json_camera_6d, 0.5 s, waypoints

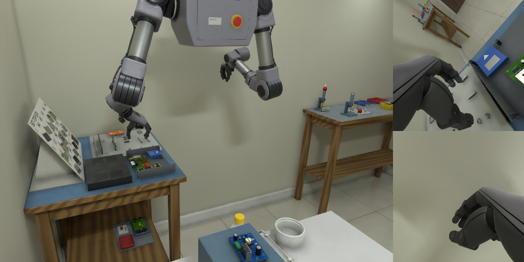R 173 -313 1664, -1 75 66, -47 -59 66, 14, tips 15 32 124, 22 62 125, 5 62 126, -11 41 66, -27 38 59. L -283 25 1337, -20 80 57, -90 8 -43, 64, tips 15 -7 124, 24 -86 125, 5 -87 125, -11 -40 66, -27 -37 60. Base. Camera 566, 1 -94 -34
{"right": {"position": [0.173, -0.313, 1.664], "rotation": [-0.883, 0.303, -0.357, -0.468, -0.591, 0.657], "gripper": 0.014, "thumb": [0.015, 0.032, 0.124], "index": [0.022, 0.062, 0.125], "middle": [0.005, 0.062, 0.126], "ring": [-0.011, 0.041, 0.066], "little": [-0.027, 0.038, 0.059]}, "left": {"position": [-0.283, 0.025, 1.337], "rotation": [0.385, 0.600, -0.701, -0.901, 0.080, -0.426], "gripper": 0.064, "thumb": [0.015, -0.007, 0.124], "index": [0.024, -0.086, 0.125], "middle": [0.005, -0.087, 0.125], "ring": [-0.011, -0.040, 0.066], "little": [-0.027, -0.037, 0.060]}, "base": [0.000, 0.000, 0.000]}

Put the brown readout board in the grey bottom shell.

{"right": {"position": [0.173, -0.313, 1.664], "rotation": [-0.884, 0.303, -0.357, -0.468, -0.591, 0.657], "gripper": 0.015, "thumb": [0.015, 0.032, 0.125], "index": [0.022, 0.062, 0.125], "middle": [0.005, 0.062, 0.126], "ring": [-0.011, 0.041, 0.067], "little": [-0.027, 0.038, 0.059]}, "left": {"position": [-0.392, 0.010, 1.393], "rotation": [0.395, 0.447, -0.803, -0.909, 0.064, -0.412], "gripper": 0.027, "thumb": [0.015, -0.026, 0.124], "index": [0.022, -0.066, 0.125], "middle": [0.005, -0.066, 0.125], "ring": [-0.011, -0.040, 0.066], "little": [-0.027, -0.037, 0.060]}, "base": [0.000, 0.000, 0.000]}
